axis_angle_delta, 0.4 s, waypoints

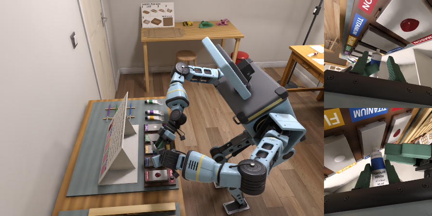R 632 105 95, 68 44 -59, -20 88 43, 33. L 626 147 86, 17 -68 -72, 97 24 -1, 46. Base. Camera 736 840 972, -15 -77 -63, -98 20 -1

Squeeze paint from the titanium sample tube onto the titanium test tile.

right position: 0.1 0.0 -0.4; gripper: 3.1
left position: 0.3 -1.5 -2.1; rotation: -0.60 -0.44 -0.67 0.5
